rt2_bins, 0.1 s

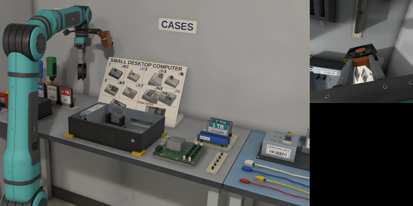R 698 -53 1055, 0 1 -100, 100 1 0, 35. Base. Camera -974 -510 1430, 94 5 -32, 6 -100 5

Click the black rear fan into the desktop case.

0 110 115 126 127 128 155 197 128 128 128
